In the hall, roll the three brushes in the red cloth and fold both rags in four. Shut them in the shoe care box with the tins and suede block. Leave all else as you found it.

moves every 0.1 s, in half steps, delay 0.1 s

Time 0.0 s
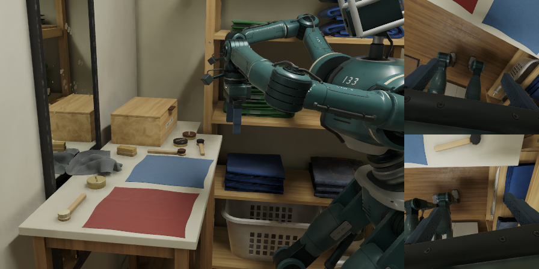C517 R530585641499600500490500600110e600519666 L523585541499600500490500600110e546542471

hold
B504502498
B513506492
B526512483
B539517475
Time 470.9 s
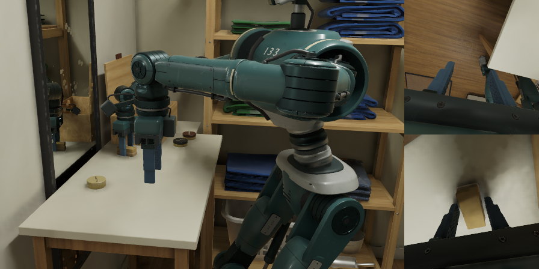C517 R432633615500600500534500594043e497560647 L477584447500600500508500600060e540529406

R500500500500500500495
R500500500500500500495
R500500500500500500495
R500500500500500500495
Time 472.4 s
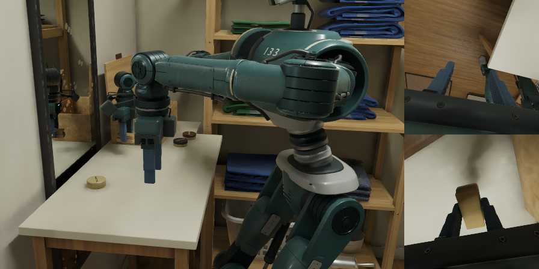C517 R433616616500600500534501594034e499553650 L477584447500600500508500600060e540529406

R506426517500498498500
R513434530500494498500
R517442543500490500500
R522454557500488500500
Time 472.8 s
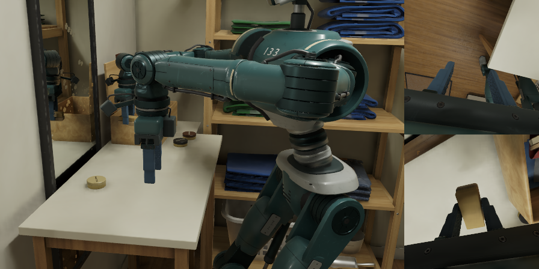C517 R435601622500600500530500595034e503548653 L477584447500600500508500600060e540529406

R524464564500488498500
R525476570500488498500
R526486572500488500500
R525496570500490500500
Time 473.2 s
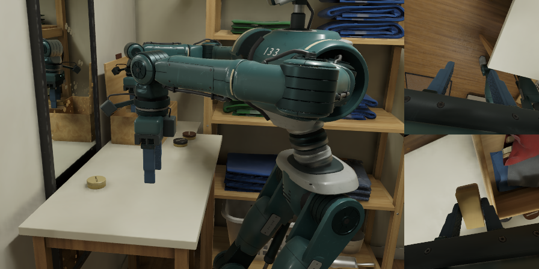C517 R441596636500600499521501598034e512544659 L477584447500600500508500600060e540529406

R524502564500490500500
R517504550502492500500
R511502532502496500500
R506500517
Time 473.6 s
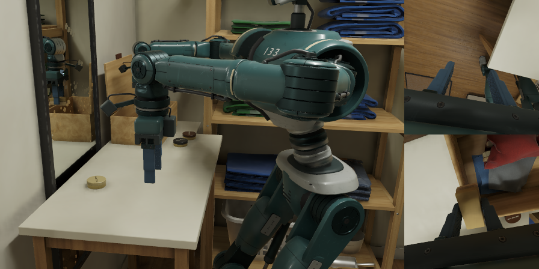C517 R445596647500600500516500599034e517541661 L477584447500600500508500600060e540529406

hold
hold
hold
R501504506
R505506515
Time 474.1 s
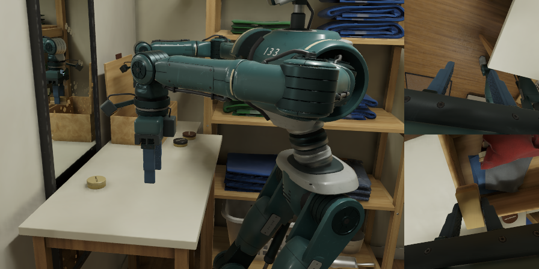C517 R445596648500600500516500599034e518541661 L477584447500600500508500600060e540529406

R508510529
R510514539
R514520546
R514526548500498500500
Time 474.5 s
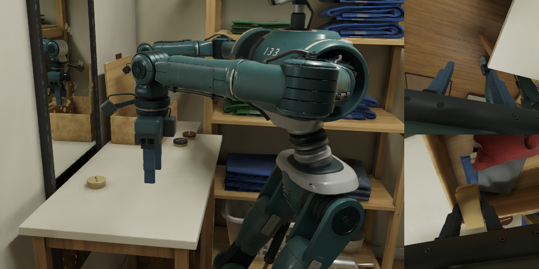C517 R447599655500600500516500599034e521540662 L477584447500600500508500600060e540529406

R511532545
R510538537
R508546529
R505552523
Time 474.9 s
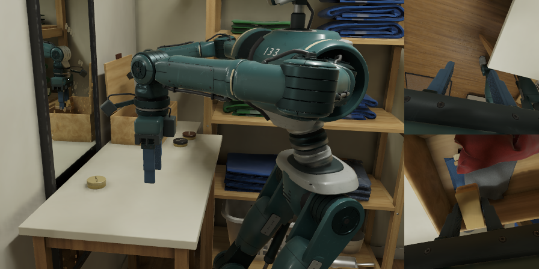C517 R449607664500600500515500599034e522539663 L477584447500600500508500600060e540529406

R504556518
R502556512
R502554508
R501548504
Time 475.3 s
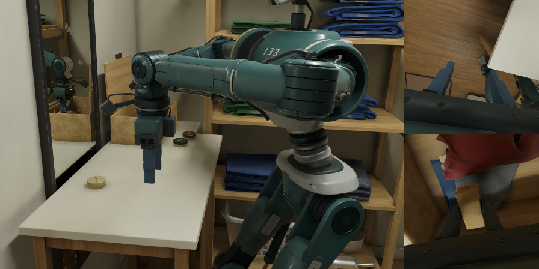C517 R450619667500600500515500599034e520542662 L477584447500600500508500600060e540529406

R502536502
R500524500
hold
hold
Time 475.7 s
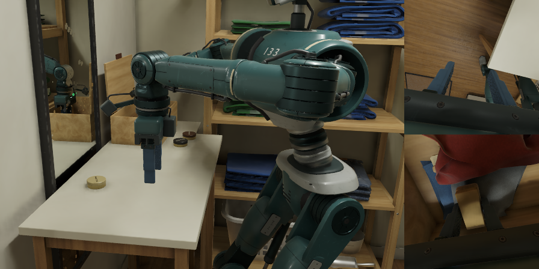C517 R450625667500600500515500599034e519543662 L477584447500600500508500600060e540529406

hold
R500500500
R500504500
R500506500
R500508500
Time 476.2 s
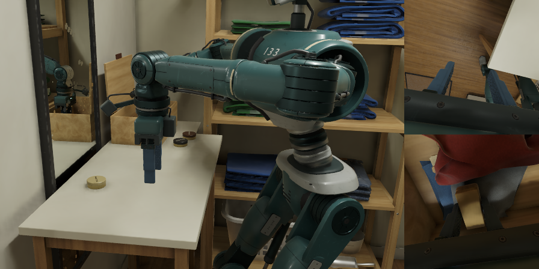C517 R450625667500600500515500599034e519543662 L477584447500600500508500600060e540529406

R500508500498500500500
R500508500
R500508500
R500508500
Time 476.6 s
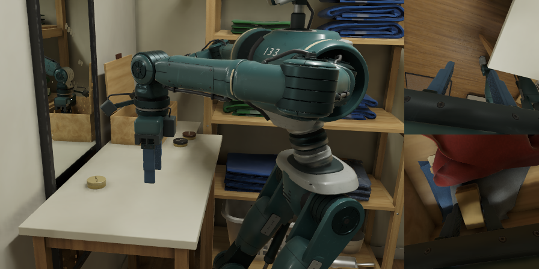C517 R450627667500600500515500599034e519544661 L477584447500600500508500600060e540529406

R500508500
R502508500
R502508500
hold
